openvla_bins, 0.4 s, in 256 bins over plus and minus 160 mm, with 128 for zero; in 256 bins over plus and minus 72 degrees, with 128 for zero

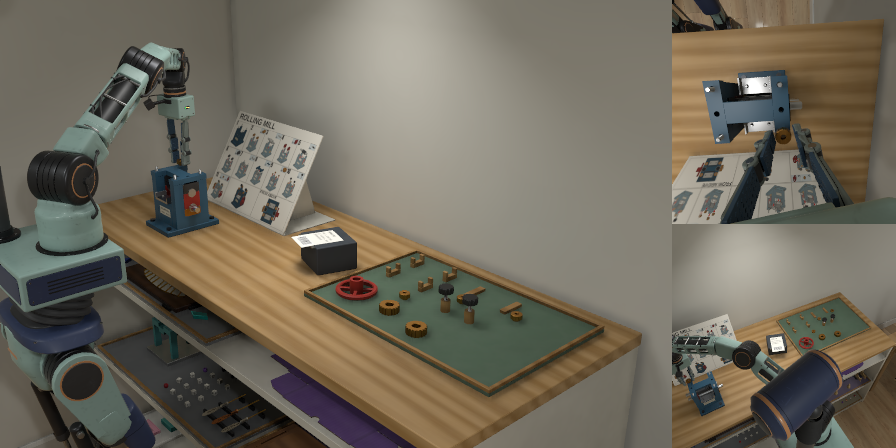R -455 -197 2304, 1 93 37, -78 -22 58, 33. Base. Camera 830, -1 -93 -36

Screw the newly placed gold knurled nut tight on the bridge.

128 128 128 128 124 126 25 128 128 128
